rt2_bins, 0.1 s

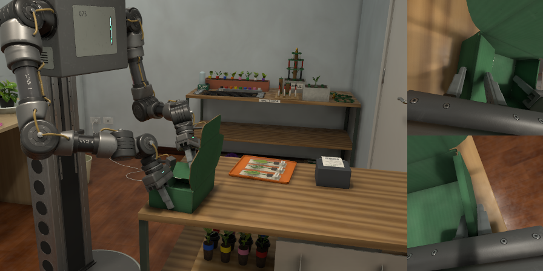R 500 -114 782, 47 5 -88, 11 -99 0, 9. L 472 98 835, 46 -33 -82, 7 -91 41, 35. Base. Camera 1110 -1116 1350, -43 86 -28, 89 45 2

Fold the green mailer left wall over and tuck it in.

0 128 128 128 128 128 128 236 127 129 124 143 129 130 197 128 128 128
